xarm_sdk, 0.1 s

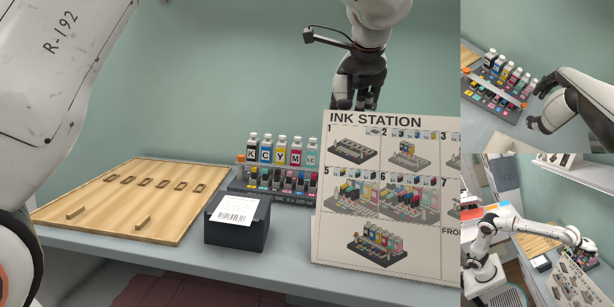R 682 -337 204, 2 2 -100, 100 -4 2, 60, tips 21 25 176, 34 107 178, 9 107 178, -14 57 91, -31 56 81. Base. Camera -72 -251 347, 93 23 -28, 24 -97 2
arm.set_servo_cartesian([681.8, -336.9, 203.8, 179.1, -1.2, 87.7])
arm.set_gripper_position(377)
arm.move_thumb(20.7, 25.5, 176.3)
arm.move_index(34.0, 107.3, 178.2)
arm.move_middle(8.8, 107.1, 177.8)
arm.move_ring(-14.1, 57.4, 90.7)
arm.move_little(-30.6, 56.3, 81.5)
base.move(0.0, 0.0, 0.0)

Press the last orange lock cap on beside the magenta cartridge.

arm.set_servo_cartesian([671.6, -335.9, 217.8, 179.6, -1.4, 87.8])
arm.set_gripper_position(381)
arm.move_thumb(20.8, 25.2, 176.3)
arm.move_index(34.2, 107.5, 178.2)
arm.move_middle(8.8, 107.2, 177.8)
arm.move_ring(-14.1, 57.4, 93.7)
arm.move_little(-30.6, 56.3, 83.5)
base.move(-0.1, 0.0, 0.0)
